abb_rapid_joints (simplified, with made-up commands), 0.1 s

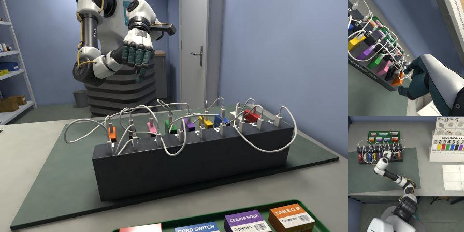R joints 13 31 115 -14 -106 39, 409 -477 227, -8 -30 -95, 62 -76 19, 22, tips 15 21 125, 15 73 126, 6 44 75, -10 40 66, -21 39 59. Torso joints 423. Base. Camera 724 -953 347, -38 84 -39, 92 40 -2
MoveAbsJ [13.4,31.1,115.5,-14.4,-105.8,38.8], v10, fine, tool0;
g_MoveTo 21.9;
Set_thumb [14.9,21.3,124.6];
Set_index [15.4,72.6,125.8];
Set_middle [6.3,43.8,74.5];
Set_ring [-9.8,40.2,66.0];
Set_little [-21.0,39.2,59.5];
Set_torso [422.9];
Set_base [0.0,0.0,0.0];

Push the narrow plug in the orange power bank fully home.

MoveAbsJ [15.3,17.8,117.3,-27.2,-103.8,34.0], v600, fine, tool0;
Set_thumb [15.1,21.2,124.6];
Set_index [15.4,72.7,125.7];
Set_middle [6.2,43.9,74.9];
Set_little [-21.5,39.3,59.0];
Set_base [0.1,0.0,0.0];
